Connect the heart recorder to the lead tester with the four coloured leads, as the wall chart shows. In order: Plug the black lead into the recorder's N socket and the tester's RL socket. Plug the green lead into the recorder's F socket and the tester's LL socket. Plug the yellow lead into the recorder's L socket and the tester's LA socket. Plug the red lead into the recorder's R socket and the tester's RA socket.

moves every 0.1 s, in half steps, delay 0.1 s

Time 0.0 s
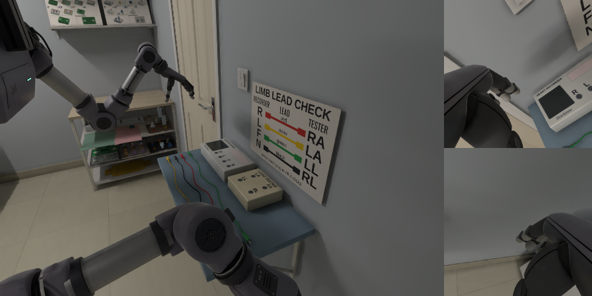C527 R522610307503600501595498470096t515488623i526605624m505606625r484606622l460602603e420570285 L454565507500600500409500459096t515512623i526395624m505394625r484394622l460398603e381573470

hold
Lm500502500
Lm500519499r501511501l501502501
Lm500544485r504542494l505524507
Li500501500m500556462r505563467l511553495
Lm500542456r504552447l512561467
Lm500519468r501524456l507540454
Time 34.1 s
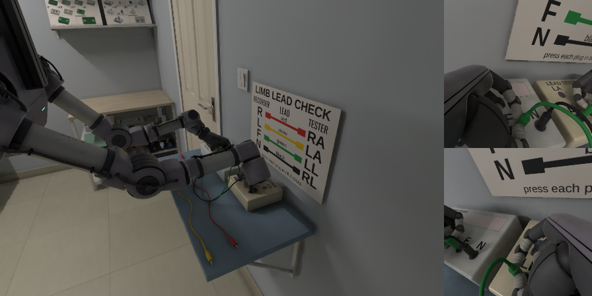C527 R517626440442563552576518563000t511535609i521554611m505546562r488543556l472541550e452577370 L502624471521565427406494467001t516466608i522445610m505455563r488456556l472460551e398590459

R500504500
R500506500
hold
R498506499
hold
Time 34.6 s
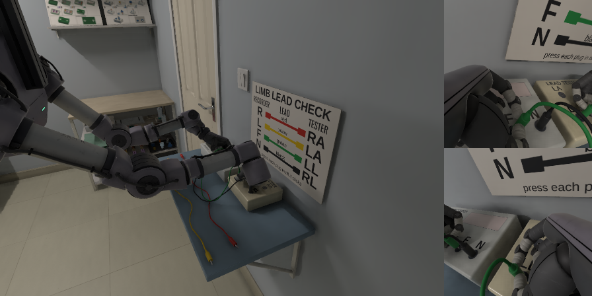C527 R517627440442563552576518563000t511535609i521554611m505546562r488543556l472541550e453577370 L502624471521565427406494467001t516466608i522445610m505455563r488456556l472460551e398590459

hold
R500506500
hold
R500500500 L500500500
hold
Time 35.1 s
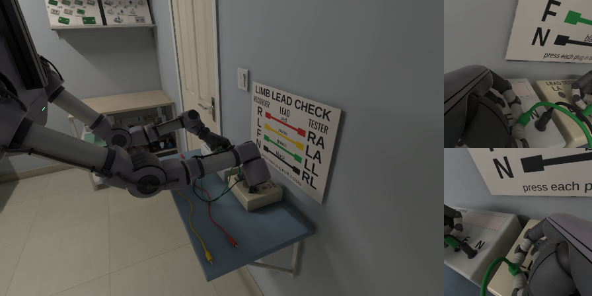C527 R517627440442563552576518563000t511535609i521554611m505546562r488543556l472541550e453577370 L503624471521565427406494467001t516466608i522445610m505455563r488456556l472460551e398590459

hold
hold
hold
R498502501490500491500t508525485i498477481 L501504502512500501500t504479487i499520485
R497504503482502482500t508521488i499480485m500500499r500500499 L501508502522500502500t503483490i499516488m500499499r500500499l500499499
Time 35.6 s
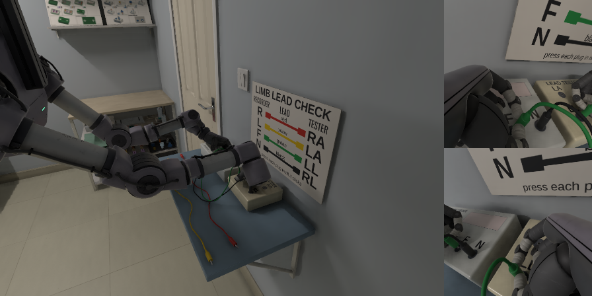C527 R517627440442564551576518563000t511535609i521554612m505546562r488543556l472541550e453577370 L502624471521566428406494466001t516466608i522445610m505455563r488456556l472460551e398590459

R496510501482500482500t507516492i499485489 L498514501524498503500t502485491i499514489
R495516496486498484500t507518491i499483488 L496520499522498502500t503482490i499516488
R491524495491498489500t507521489i499481486 L493522496518500503500t503480488i499518487l500500501
R489528495495500495500t506523487i498479484m500500501r500500501 L491524493510500503500t503477487i498519486m500501501r500500501
R487526494t506525485i498477481 L491522493504500501500t503476486i498520485
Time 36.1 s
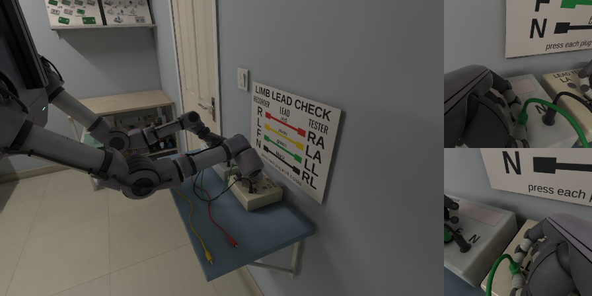C527 R517628440452577542578515561001t513534609i521555611m505546561r488543555l472541550e447581374 L502627472521579442406499465002t516467608i522445609m505454562r488456555l472459550e398591453

Rt507527483i498475479
hold
hold
R494508498498498501500 L497506497
R500500500 L500498500
R502496501 L502494501
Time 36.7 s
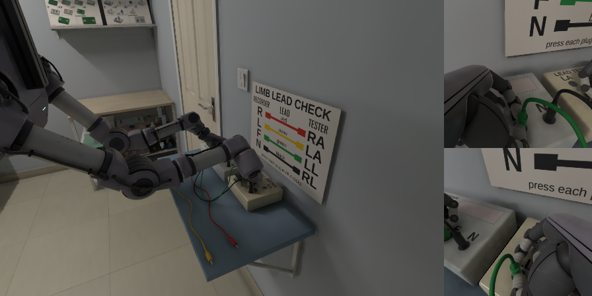C527 R517629440453578542578515561001t512534609i521555612m505546562r488543556l472541550e446581374 L502627472520579442406499465002t516467608i522445610m505455563r488456556l472459551e398591453

R502494501 L504492501
Rt508523487i499478482
Rt508522487
Rt509524486i498476480 Li498521483
Rt509526483i498475477
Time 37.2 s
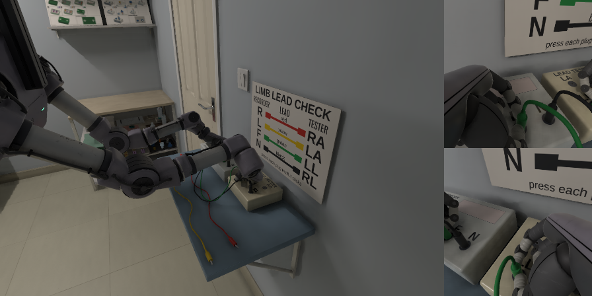C527 R517629440452578541578516561000t510535609i521555612m505546562r488543556l472541550e447580374 L502627472520579442406498465001t514466608i522445610m505455563r488456556l472459551e399590453

Rt507520488i498480484 Lt504482490i499517488
R502498501t502507497i499492496 L501498502t501493497i499506496
R502502501t500499500i500501500 L502502501t500501500i500499500
hold
R500500500t500499500 L500498500t500501500i500498500
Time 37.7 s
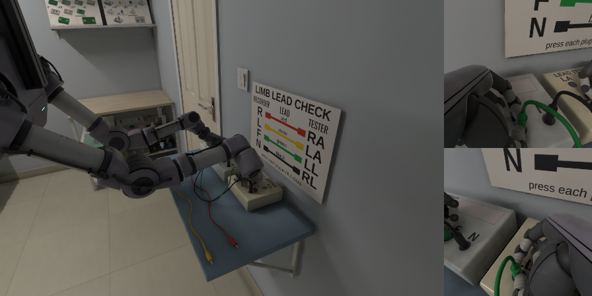C527 R517629440452578541578515561001t510534609i522555612m505546562r488543556l472541550e447580374 L503627472521579442406499465002t514467609i522445610m505455563r488456556l472459551e399590453

R501490498t500499500i500501500 L498490501t500501500
R503478497t501497500i501503500 L496480505t500503500i500497500
R511460491t503493499i501508498m500499503r500499503l500499503 L494462513t501506500i501493500m500501503r500501503l500501502
R513444483499500498500t504491500i501510498m500499506r500498506l500499504 L488444520504500501500i501492500m500501506r500501505l500501504
R508440465494498492500t504495500i501507498r500497507l500499504 L473440528512502501500t501503500r500501505l500501504
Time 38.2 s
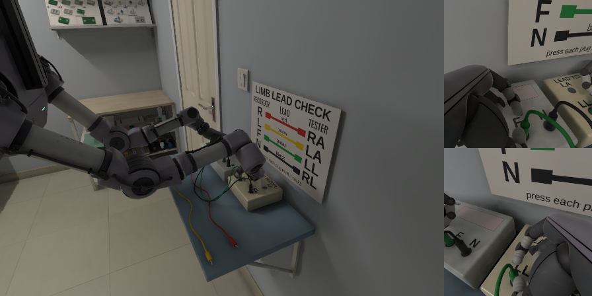C527 R519622438453578541578515561008t512530609i522561611m505545564r488543557l472540552e447580374 L502620474521579443406499465009t514471609i522439610m505456564r488457557l472460552e399591454

R498450443490496485500i500502499m500500506r500498506l500499504 L454450530520504502500t501500500m500500506r500501505l500501504
R481472422484494475500t502502500m500500505r500499504l500499504 L431472530532506503500m500500506r500501504l500501504
R468490408478492467500m500499505r500500503l500499504 L415488530545508502500i500500499r500502504l500501503
R462498400477492462500l500499503 L406498531549508504500m500500503l500501503
R461498397476490460500m500499502l500499502 L405500533551508504500r500501502l500501502
